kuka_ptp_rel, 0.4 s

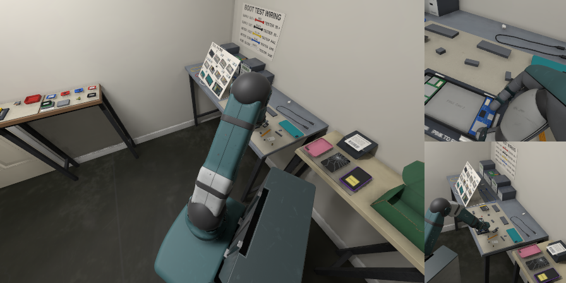R joints 88 35 108 -4 46, 113 -612 889, 44 -20 -88, -55 -83 -9, 19, tips 15 22 124, 15 69 126, 7 44 69. Torso joints 592. Base. Head -59 50. Camera -21 106 1540, 33 -55 -77, -86 -51 0

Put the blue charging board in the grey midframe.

GRIP(16.4)
SET_thumb({thumb_x -0.3, thumb_y -3.0, thumb_z -0.2})
SET_index({index_x -0.3, index_y 3.9, index_z -0.2})
SET_middle({middle_x 0.1, middle_y 0.0, middle_z 2.1})
